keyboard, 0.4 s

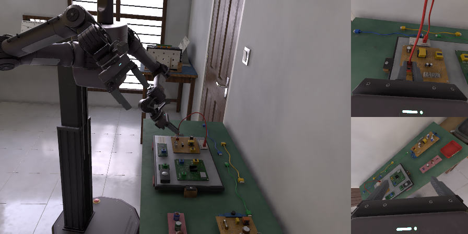R -95 317 883, 65 76 0, -37 32 -87, 110. L 65 668 1368, 78 62 7, 9 -1 -100, 13. Base. Camera 768, 4 40 92, 100 -9 0

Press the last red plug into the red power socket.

L> f10 x13
